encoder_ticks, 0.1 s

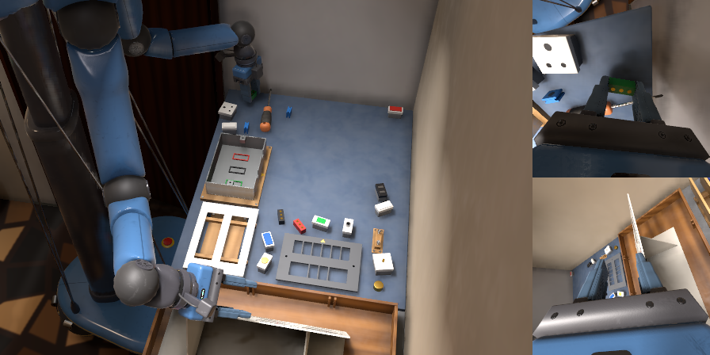R joints 80 20 97 58 -105 157, 340 -637 1160, 81 13 -57, -27 -78 -56, 46. L joints 14 -5 91 5 -81 -52, 413 281 856, 10 -7 -99, 60 80 1, 39. Torso joints 833. Base. Camera 326 -1262 2214, 6 66 -75, 100 -9 0
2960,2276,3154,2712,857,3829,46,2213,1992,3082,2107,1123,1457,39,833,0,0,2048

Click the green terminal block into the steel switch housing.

2960,2276,3154,2711,858,3829,46,2172,1972,3159,2097,1063,1433,30,833,0,0,2048
